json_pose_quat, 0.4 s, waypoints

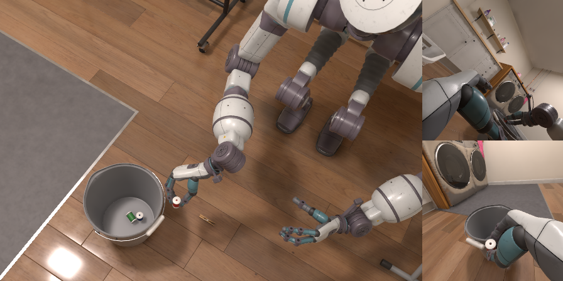R 737 -258 305, 60 9 -79, 13 -99 -2, 10, tips 21 41 152, 30 73 154, 6 71 153. L 586 105 348, 12 -99 0, -95 -12 -30, 119, tips 21 13 152, 30 -130 154, 6 -130 154. Camera 1238 42 1913, -42 -18 -89, -52 85 8
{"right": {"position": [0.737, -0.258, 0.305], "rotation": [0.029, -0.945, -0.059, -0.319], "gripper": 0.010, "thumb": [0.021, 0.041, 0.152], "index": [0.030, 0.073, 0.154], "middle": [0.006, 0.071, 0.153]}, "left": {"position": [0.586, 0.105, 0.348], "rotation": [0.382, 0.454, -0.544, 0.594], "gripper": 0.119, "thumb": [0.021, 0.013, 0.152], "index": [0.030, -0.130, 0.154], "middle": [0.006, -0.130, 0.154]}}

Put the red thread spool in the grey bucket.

{"right": {"position": [0.764, -0.345, 0.315], "rotation": [0.063, -0.962, -0.030, -0.263], "gripper": 0.000, "thumb": [0.022, 0.047, 0.151], "index": [0.030, 0.067, 0.152]}, "left": {"position": [0.587, 0.105, 0.348]}}
